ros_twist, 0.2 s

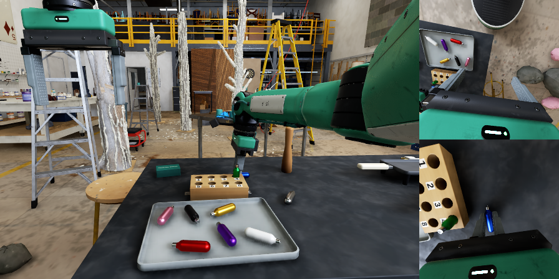R 780 -307 19, 0 14 -99, 100 1 0, 16. L 501 -7 260, 0 0 -100, 0 100 0, 110. Camera 129 -193 274, 97 -5 -22, -5 -100 0

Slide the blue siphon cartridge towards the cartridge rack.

right_twist: {linear: {x: 0.002, y: 0.001, z: -0.006}, angular: {x: 0.01, y: 0.01, z: 0.01}}
right_gripper: {position: 0.036}
left_twist: {linear: {x: 0.000, y: 0.000, z: 0.000}, angular: {x: 0.00, y: 0.00, z: 0.00}}
left_gripper: {position: 0.110}
